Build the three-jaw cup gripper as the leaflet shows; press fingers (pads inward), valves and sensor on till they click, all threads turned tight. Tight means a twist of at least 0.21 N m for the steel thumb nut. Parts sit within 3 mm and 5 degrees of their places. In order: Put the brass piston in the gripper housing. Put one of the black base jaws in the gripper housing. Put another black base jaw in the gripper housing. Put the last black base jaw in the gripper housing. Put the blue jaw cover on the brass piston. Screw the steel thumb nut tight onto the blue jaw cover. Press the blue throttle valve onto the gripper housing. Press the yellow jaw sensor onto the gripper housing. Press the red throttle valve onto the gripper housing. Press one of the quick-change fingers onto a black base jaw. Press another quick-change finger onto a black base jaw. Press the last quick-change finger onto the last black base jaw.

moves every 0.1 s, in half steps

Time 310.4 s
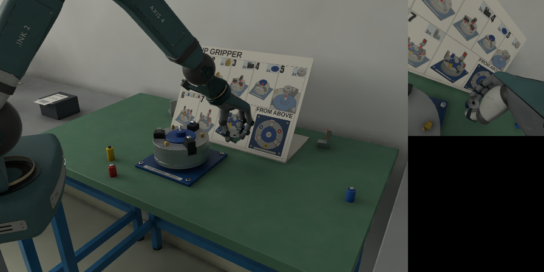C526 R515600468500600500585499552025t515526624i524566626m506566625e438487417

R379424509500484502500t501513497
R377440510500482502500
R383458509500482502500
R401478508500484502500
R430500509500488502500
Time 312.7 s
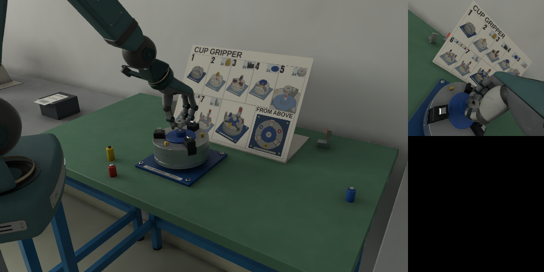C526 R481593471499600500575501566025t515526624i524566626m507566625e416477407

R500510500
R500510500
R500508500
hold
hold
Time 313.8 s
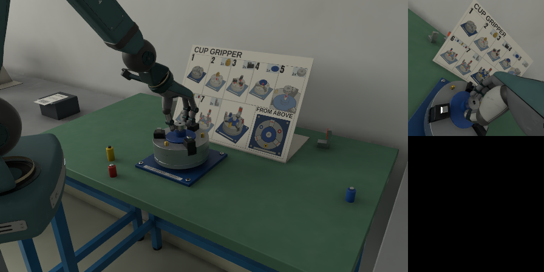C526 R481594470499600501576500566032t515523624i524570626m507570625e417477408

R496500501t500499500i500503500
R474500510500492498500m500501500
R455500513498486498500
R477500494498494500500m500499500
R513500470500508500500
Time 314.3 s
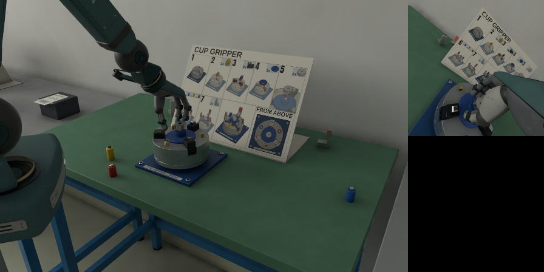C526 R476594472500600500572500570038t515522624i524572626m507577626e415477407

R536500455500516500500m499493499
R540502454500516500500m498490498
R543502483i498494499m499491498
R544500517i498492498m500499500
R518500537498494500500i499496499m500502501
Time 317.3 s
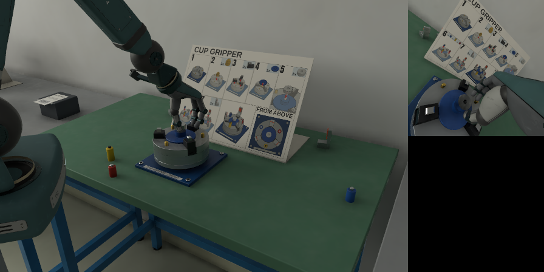C526 R486595470499600500577501564035t514521625i523571626m506571625e419478409

R463498541500486498500i500501500
R459498542500486500500t507504500
R457500515t507507500
R459500477t504506499
R483500457502506500500t500501500
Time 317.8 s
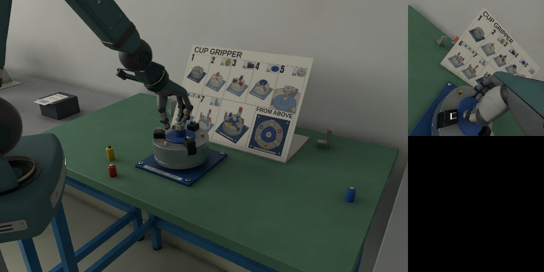C526 R476595474500600500571500571035t516522624i523572626m506572625e415477409

R517500456500512500500
R538504455500516500500m499494499
R542502454500516502500m499490499
R544502481m500492499
R544502517498502500500i499492499m500498500
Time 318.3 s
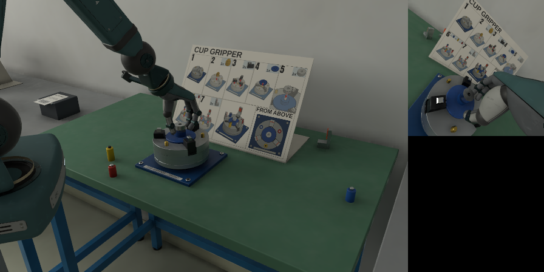C526 R482594465500600501578500563038t516522625i524576626m506571625e417477407

R518502537498494500500i500497499m500501500
R483500542500488500500m500502500
R463498543502486498500i500501500
R459498542502486498500m500501500
R457500513t507507499
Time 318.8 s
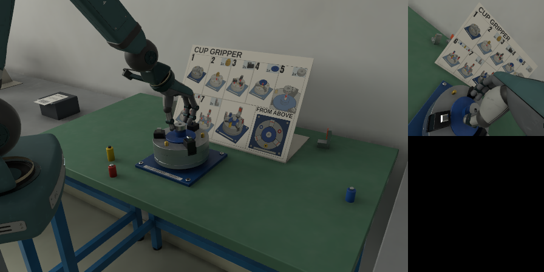C526 R480595476500600500572500570039t513518625i524572625m506572625e418478411

R459500477t503506499
R483500457500506500500t500501500
R517500456500512500500
R538502455498516502500m499494499
R542502454498516502500m498490498
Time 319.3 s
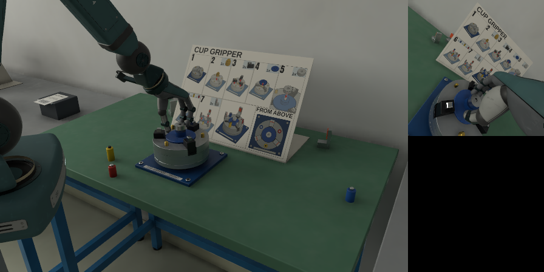C526 R479594468500600501575499566041t515522624i525577626m507577626e415477407

R544502481i499494499m499492498
R544502517i499492499m500498500
R518500539500494500500i500497500m500501501
R483500542500488500500
R463498541500486498500i500501500
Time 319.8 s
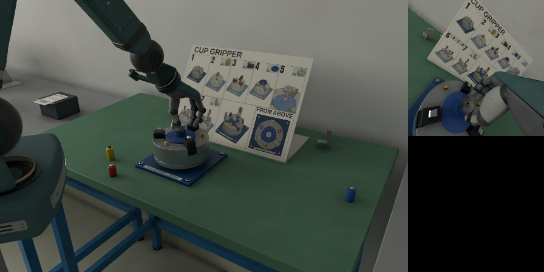C526 R484595471500600500575501566038t509518624i524571625m506571626e419478410

R459500542502486500500t507504500m500501500
R457500515502492500500t507507500
R459500477t504506499
R485498457500506500500t500501500
R517500456500512500500
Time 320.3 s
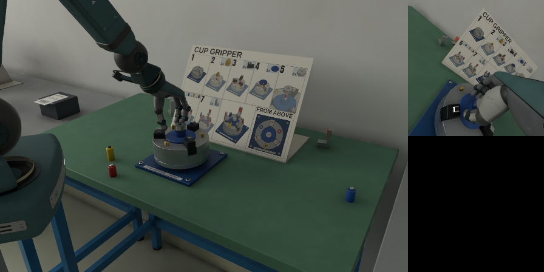C526 R475594472501600500572499570037t517523624i524572625m507578627e415477408

R538504455500516502500m499494498
R542502454500516502500m499490498
R544502481m500492498
R544502515i498492500m500498500
R518500537498494500500i499497500m500501500
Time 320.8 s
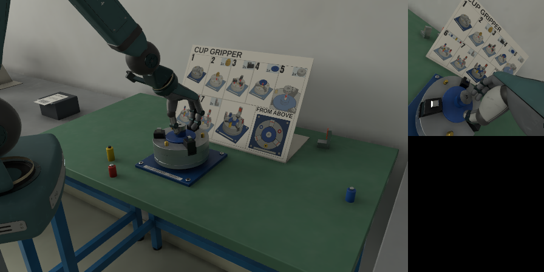C526 R485595467500600500578500563035t516522625i524572625m506570625e419478409

R483500542500488500500i500499500
R463498543500486498500i500501500m500502500
R462498545502486498500
R476500533t507507499
R492500513t504506499
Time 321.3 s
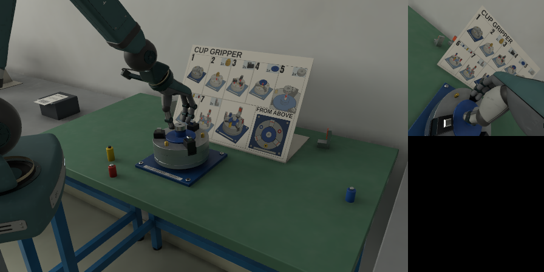C526 R479595477500600500571500570037t515521625i523572626m506572625e418478411

Rt500502500
Rt499499500
R494500499
R479500482500498500500t499499500
R467500464
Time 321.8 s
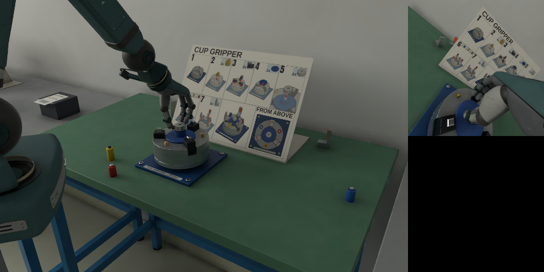C526 R477595476500600500571499571036t516522624i523572626m506572625e417478410

R487500455500506500500
R519500457500512502500
R538502454498516502500m499495499
R542502452498516502500m498491499
R546502481i499494499m499491498
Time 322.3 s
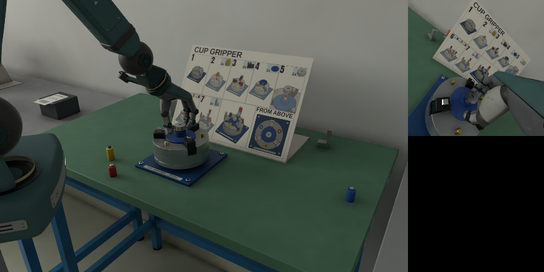C526 R481595466500600500577500564040t515521624i525579626m506573625e416477406

R544502517i499491499m500498500
R518502539500494500500i500496499m500501500
R483500542500488498500i501500500
R463498541500486498500i500501500
R459498542502486500500t506504500
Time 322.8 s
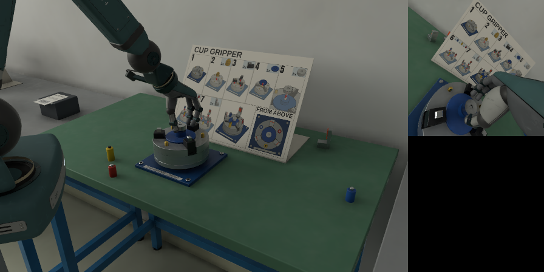C526 R482595473500600500573500568041t510516624i524571625m506572625e419478411

R457500515t507507500
R459500477t504506500
R485500457500506500500t501501500
R517500456500512500500t499500500
R538504455500516502500
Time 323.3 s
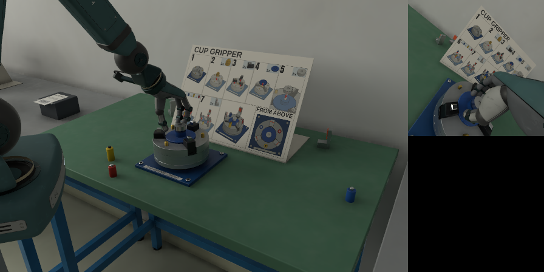C526 R477595470500600500573499568038t516522624i524572625m507580626e415477407

R542502454500516502500t499499500m499490498
R544502481m500492499
R542502515498502500500i498492499m500498500
R518500537498494500500i500497500m500501501
R485500542500488500500i500499500m500502500
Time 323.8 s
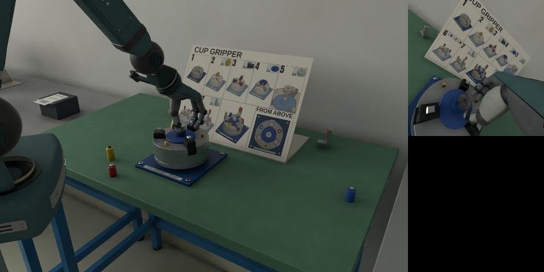C526 R486595470499600500577501564035t514521624i523571625m506570625e420478410

R463498543500486498500i500501500
R459498542502486498500t506504500i500501500m500501500
R457500515t507507500
R459500477t503506499
R483500457500506500500t500501500
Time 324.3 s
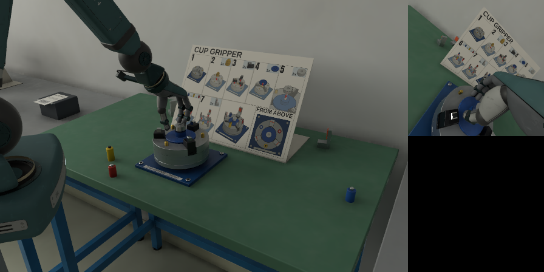C526 R476595474500600500571499570035t516522624i524572625m506572625e416477409

R517500456500512500500
R538504455498516502500
R542502454498516502500m499490498
R544500481m499491498
R544500515i498492499m500498499
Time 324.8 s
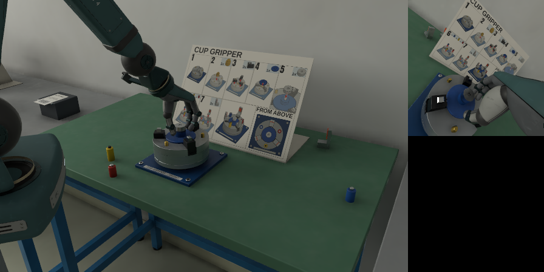C526 R483595466500600500578500563036t516522625i524574625m506571625e417477407

R518502537500494500500m500501500
R483502542500488500500i500499500
R463498543500486498500
R459498542502486500500t508502500i500501500
R457500515t510507500i500501500
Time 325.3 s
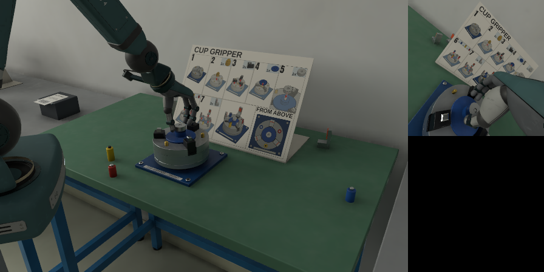C526 R480595476500600500572500570039t513517625i524571625m506571625e419478411

R459500477
R485500457500504500500t501501500
R517500456500512500500t499500500
R538504454500516502500
R542502452500516502500m498491498
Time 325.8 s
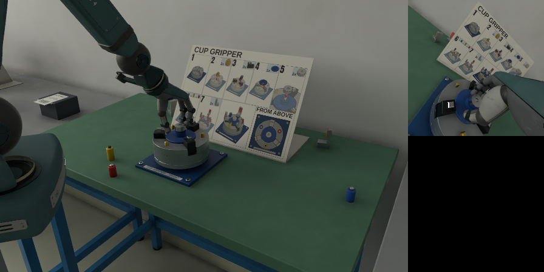C526 R479595469500600500575499566040t516522624i526576626m507578626e416477407

R546500477m499491498
R546500514i498491499m500497500
R518500539500494500500i499496500m500501501
R483500544500488500500i500499500
R463498543500486498500i500501500
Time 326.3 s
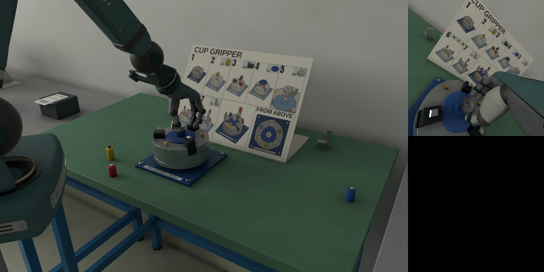C526 R484596471500600500575501566037t509519624i523571625m506571625e420478410

R461500542502486498500t507503500
R468500523t509507500
R477500494t505506500
R494498477500504500500t501502500
R512500474500508502500t499500500
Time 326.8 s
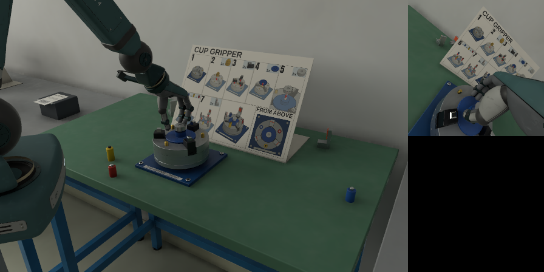C526 R477595474501600500572499570034t517523624i524572625m506572626e417478410

R520500479500508502500t498499500
R515500482500506500500
R508500489
hold
hold
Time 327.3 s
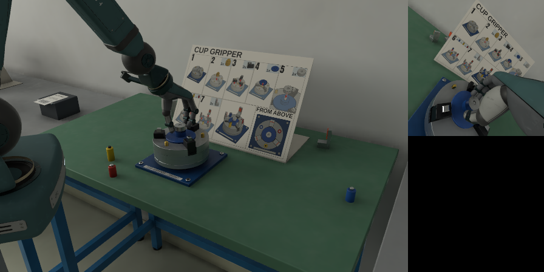C526 R480596471500600500575500567035t515522624i524572625m506572626e418478409

hold
hold
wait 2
R500498498
hold
hold
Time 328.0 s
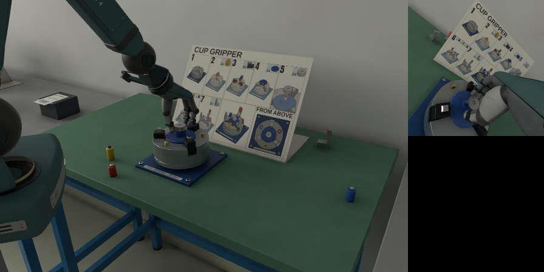C526 R481595470500600500575500567035t515522624i524572625m506572626e417478409

hold
R500500500495488493500t500499500i500501500m500501500
R498500502490476484500
R495500503486460473500
R491500503481450467500t500499500
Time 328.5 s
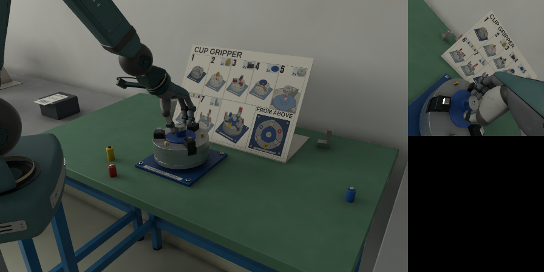C526 R481595470515599494558496581037t515521624i524573625m506573626e417477409

R491500503478446462500
R492502501478448464500
R494502501483458469500
R494500501487470478500
R496500501492482487500
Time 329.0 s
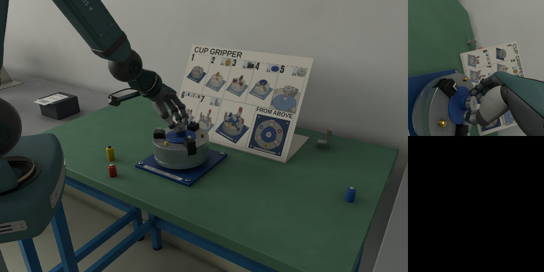C526 R480595471544589490524500597037t515521624i524573625m506573626e415477409

Rt500505500i500496500m500494500
R500502500
R500502500500500500500t500505500i500496500m500494500
Rt500505500i500496500m500494500
Rt500499500i500496500m500499499
Rt500501500i500501500m500498499
Rt501514497i499495499m500492497
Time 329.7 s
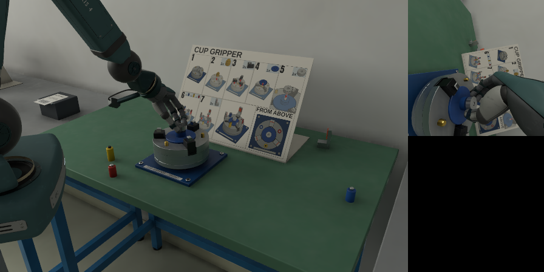C526 R480595471546588490522500598028t515525625i524568625m506567626e415477409

Rt503529490i499488496m499486494
Rt504537484i498482494m499481492
hold
R498500500m499481492
R500502500t505535485
R500502500
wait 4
R500502500501504504500
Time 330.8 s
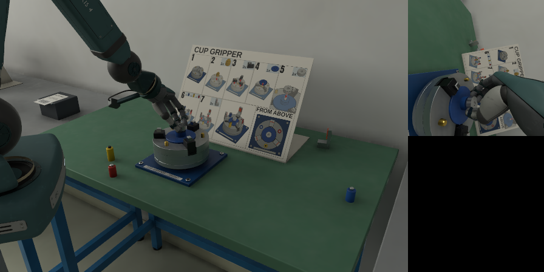C526 R480596471546588490522500598023t514528624i524566625m505565625e416477409

R502502500503510509500
R504500499505518517500
R506500499506526523500
R506500499510534528500
R509500497513540531500
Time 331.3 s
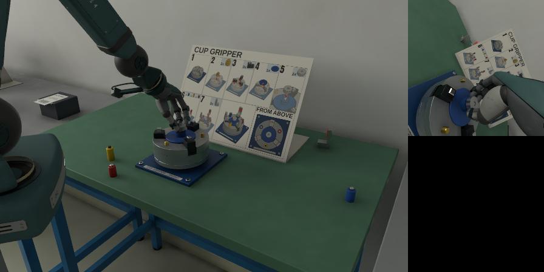C526 R480596471529595488539500592023t511528624i524565625m505566625e416477409

R509500497516542529500t510536485
R507498497516542527500
R507498495518544525500
R507500495520544524500t514535485i497484495
R507500495521544520500
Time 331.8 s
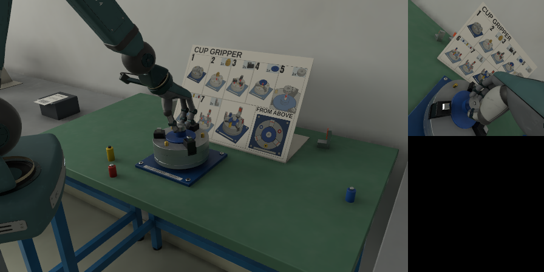C526 R480596471501600499573500568022t509528624i525564625m505565625e417478409

R507500493523544520500
R506502491525544518500t515536484
R504502490526544516500
R504502490528542515500
R504502490530542513500t517535484i496484493m500480491
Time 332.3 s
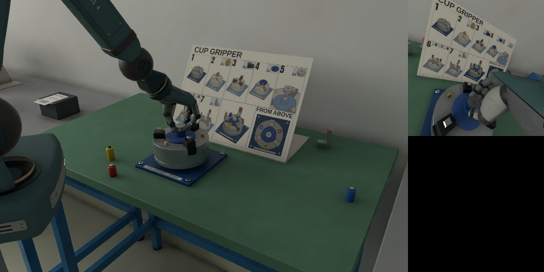C526 R480595471491597524593500536021t508529623i525564625m505567625e417477408

R504504490529538509500
R504504490527532508500
R504504490523526506500
R501504494518520503500t519534485i496481493
R502502498512512502500
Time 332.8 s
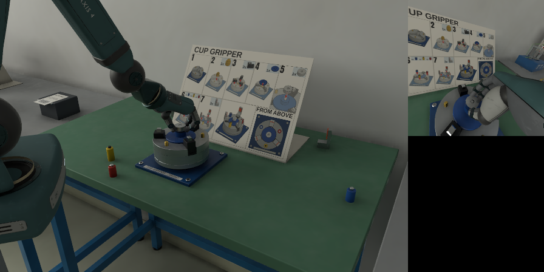C526 R481596470494589544599500515021t509531623i525567625m504565625e418477408

hold
hold
R500500502500500500500t520534485i496479492m501482493
hold
hold
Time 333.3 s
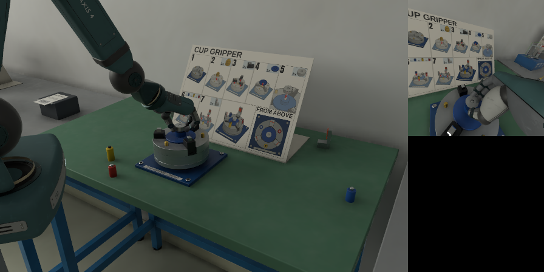C526 R481595469494589546599500513021t509531623i523568625m506566625e417477408

hold
Rt517529488i498481494m500483493
Rt508512497i499492498m500493498
Rt500499500i500501500m500501500
Rt500497500i499503500m500503500
Rt501495500i499505500m500504500
Rt504491501i499507500m500506500
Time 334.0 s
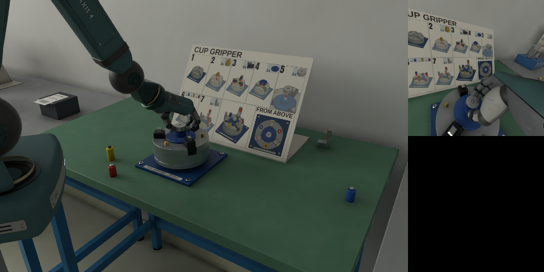C526 R480596470494588546599500513030t509527623i523572626m506570626e417477408

Rt506490501i500506500m501506500
Rt505495501i501500500m501503500
R500500498
Rm500499500
hold
hold
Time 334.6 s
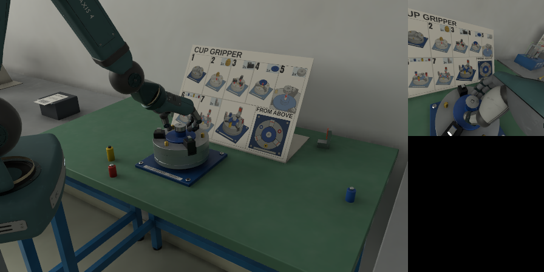C526 R480596470494588546599500513039t514520624i524573626m506573625e418477408

R502500502491488494500
R503498505480474487500
R501498508469458479500
R497496508460444471500
R495496507456438469500
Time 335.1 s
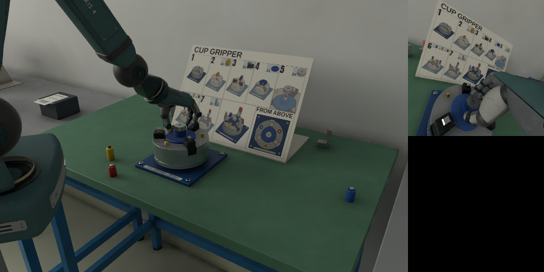C526 R481595470500598521588490547039t515520624i524573626m506573625e417477408

R494496509456436469500
R494498509456436469500
R495498507458436471500
R493500505466446474500
R495500505473456479500
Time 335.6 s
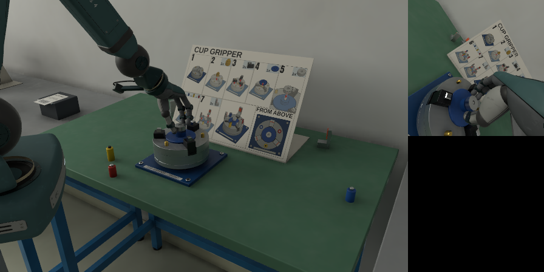C526 R480595470523597491549497587039t515520624i524573626m506573625e416477408

R497500504484472487500
R498500502493488495500t501504501i500494500m500495500
R498500500498496500500
R498502500t500504500i500494500m500494500
R500502500500500500500t500506500i500494500m500494500
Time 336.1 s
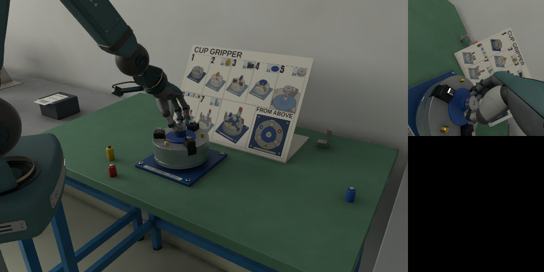C526 R480595471528595488540500592029t515524625i524568626m506568626e416477409

Rt500506500i500499500m500494500
Rt500502500m500500499
Rt501513496i499491497m500493497
Rt502525491i498484495m499487494
Rt502525491i498484495m499486495
Rt502525491i497484496
R500500500m500487495
R500502500t503525491i497485495
Rt503526491i498484495
Rt503529489i498484494m500486494
Rt504532487i497482494m500484493
